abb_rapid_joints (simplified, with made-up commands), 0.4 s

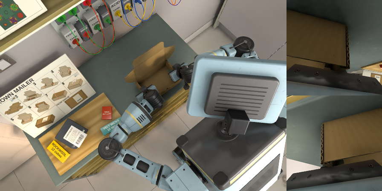R joints 111 34 -85 119 46 -91 85, 543 -113 25, 58 -1 -82, 3 100 1, 9. L joints 114 33 -88 117 -133 86 -97, 554 102 25, 58 -2 -81, 3 100 0, 9. Torso joints 323. Base. Camera 219 287 1165, 26 -15 -95, -61 -79 -4
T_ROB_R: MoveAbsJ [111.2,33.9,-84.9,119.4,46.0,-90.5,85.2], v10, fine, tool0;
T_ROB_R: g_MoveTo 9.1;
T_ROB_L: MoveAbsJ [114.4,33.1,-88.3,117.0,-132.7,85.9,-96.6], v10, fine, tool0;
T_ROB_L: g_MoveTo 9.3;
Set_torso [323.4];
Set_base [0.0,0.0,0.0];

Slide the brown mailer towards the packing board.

T_ROB_R: MoveAbsJ [110.9,33.9,-85.2,119.3,45.0,-90.1,85.5], v150, fine, tool0;
T_ROB_R: g_MoveTo 0.0;
T_ROB_L: MoveAbsJ [114.2,33.4,-88.5,117.1,-133.4,85.3,-96.9], v150, fine, tool0;
T_ROB_L: g_MoveTo 6.8;
Set_base [-0.9,56.8,-0.1];
